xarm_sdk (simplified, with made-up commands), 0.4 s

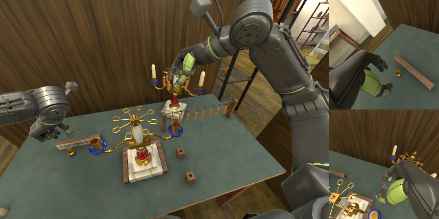R 442 -143 371, 0 50 -87, 100 0 0, 20, tips 15 22 125, 15 71 126, 7 44 74, -10 40 66, -22 39 60. L 490 281 176, 10 -3 -99, -31 -95 0, 39, tips 15 -20 124, 23 -74 125, 6 -74 125, -10 -40 66, -21 -39 59. Base. Head -15 42. Camera 103 -22 571, 72 -19 -67, -26 -97 0
right.set_servo_cartesian([442.0, -143.1, 370.9, 179.9, -29.9, 90.0])
right.set_gripper_position(177)
right.move_thumb(14.9, 22.4, 124.7)
right.move_index(15.1, 71.3, 125.6)
right.move_middle(6.7, 43.6, 73.6)
right.move_ring(-10.1, 40.3, 66.2)
right.move_little(-21.7, 39.5, 59.6)
left.set_servo_cartesian([489.6, 280.7, 175.5, 179.8, -6.0, -17.8])
left.set_gripper_position(347)
left.move_thumb(14.9, -19.8, 124.5)
left.move_index(23.3, -73.8, 125.3)
left.move_middle(6.0, -74.2, 125.2)
left.move_ring(-10.1, -40.0, 66.0)
left.move_little(-21.3, -39.4, 59.5)
base.move(0.0, 0.0, 0.0)
head.move(-15.0, 41.9)

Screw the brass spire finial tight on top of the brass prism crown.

right.set_servo_cartesian([442.0, -142.8, 371.1, 179.9, -29.9, 90.0])
right.set_gripper_position(176)
right.move_thumb(14.9, 21.9, 124.8)
right.move_index(15.0, 71.0, 125.6)
right.move_middle(6.6, 43.7, 73.8)
right.move_little(-21.7, 39.6, 59.0)
left.set_servo_cartesian([476.7, 314.9, 109.6, 180.2, -1.1, 5.1])
left.set_gripper_position(243)
left.move_thumb(16.1, -30.2, 123.1)
left.move_index(23.3, -68.1, 125.1)
left.move_middle(6.0, -68.3, 124.0)
left.move_ring(-10.0, -40.0, 64.6)
left.move_little(-21.3, -39.4, 58.1)
base.move(-0.1, 0.0, 0.0)
